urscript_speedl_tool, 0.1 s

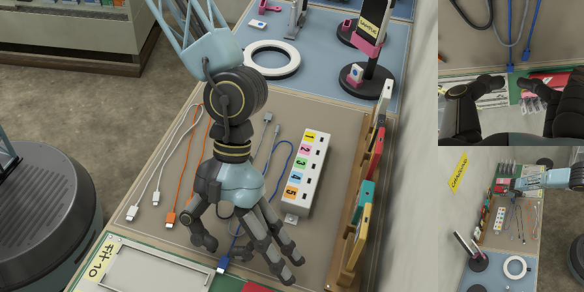R 4 683 384, -7 88 -47, 91 -14 -39, 21, tips 0 -24 158, 30 122 159, 0 21 160, -30 122 159. Camera 721, 0 73 68, 100 1 0

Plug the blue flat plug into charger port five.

speedl(in_tool([0.019, -0.005, 0.013, 0.00, 0.00, 0.00]), a=5)
rq_move(219)
set_thumb([0.000, 0.000, 0.000])
set_index([0.000, 0.000, 0.000])
set_middle([0.000, 0.000, 0.000])
set_ring([0.000, 0.000, 0.000])
